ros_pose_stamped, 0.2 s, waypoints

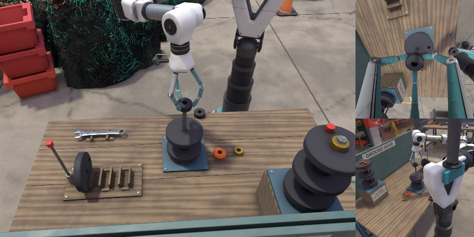R 565 -177 300, 12 10 -99, -94 34 -8, 48, tips 0 -29 199, 26 16 199, -27 16 199. Base. Camera 1242 7 971, -65 -20 -73, -28 96 -1
pose: {position: {x: 0.5647, y: -0.1768, z: 0.2998}, orientation: {x: -0.574, y: 0.815, z: 0.008, w: 0.077}}
gripper: {position: 0.0482}
thumb: {thumb_x: 0.0000, thumb_y: -0.0295, thumb_z: 0.1990}
index: {index_x: 0.0263, index_y: 0.0164, index_z: 0.1992}
middle: {middle_x: -0.0268, middle_y: 0.0156, middle_z: 0.1991}
base: {forward: 0.0000, left: 0.0000, turn_left: 0.000}

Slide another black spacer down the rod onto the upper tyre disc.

pose: {position: {x: 0.5646, y: -0.1772, z: 0.2675}, orientation: {x: -0.571, y: 0.818, z: 0.008, w: 0.076}}
gripper: {position: 0.0337}
thumb: {thumb_x: 0.0000, thumb_y: -0.0134, thumb_z: 0.1954}
index: {index_x: 0.0037, index_y: 0.0036, index_z: 0.1921}
middle: {middle_x: -0.0030, middle_y: 0.0026, middle_z: 0.1920}
base: {forward: -0.0001, left: 0.0000, turn_left: -0.001}
